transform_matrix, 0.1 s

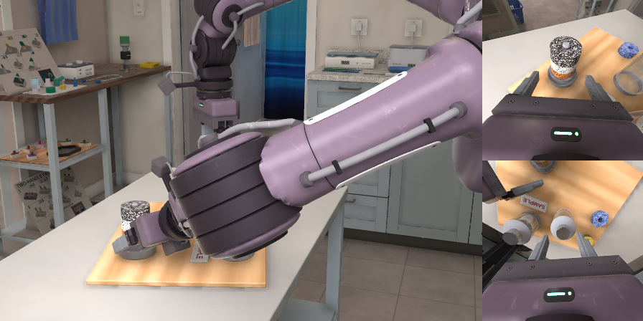R 544 -228 151, 0 1 -100, 65 -76 -1, 56. L 619 -79 46, 70 -48 -53, -57 -82 0, 93. Base. Camera 183 788 463, 28 -92 -28, -96 -29 0
right matrix: 0.763 0.646 -0.001 0.544 0.646 -0.763 0.006 -0.228 0.003 -0.005 -1.000 0.151; gripper: 0.056
left matrix: 0.438 -0.570 0.695 0.619 -0.301 -0.821 -0.484 -0.079 0.847 0.003 -0.532 0.046; gripper: 0.093
base: 0.000 0.000 0.000

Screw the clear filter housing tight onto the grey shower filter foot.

right matrix: 0.763 0.646 0.000 0.545 0.646 -0.763 -0.002 -0.229 -0.001 0.002 -1.000 0.131; gripper: 0.055
left matrix: 0.438 -0.570 0.695 0.634 -0.301 -0.822 -0.484 -0.090 0.847 0.002 -0.532 0.033
